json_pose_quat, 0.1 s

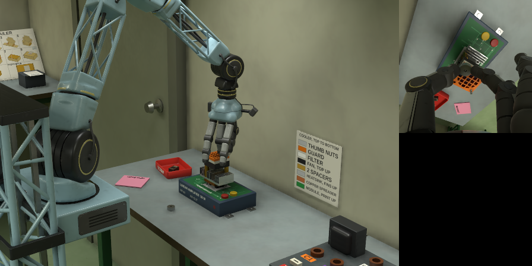R 664 78 182, 0 0 -100, -89 -45 0, 18, tips 0 -22 175, 30 97 176, 0 19 177, -30 95 176. Camera -611 -1433 896, 58 75 -32, 79 -61 0
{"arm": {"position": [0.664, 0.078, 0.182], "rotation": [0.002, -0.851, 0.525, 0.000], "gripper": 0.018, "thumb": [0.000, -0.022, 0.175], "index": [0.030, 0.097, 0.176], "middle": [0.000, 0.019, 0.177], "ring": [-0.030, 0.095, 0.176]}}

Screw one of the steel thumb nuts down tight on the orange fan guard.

{"arm": {"position": [0.664, 0.079, 0.182], "rotation": [0.002, -0.731, 0.683, 0.000], "gripper": 0.005, "thumb": [0.000, -0.021, 0.175], "middle": [0.000, 0.017, 0.177]}}
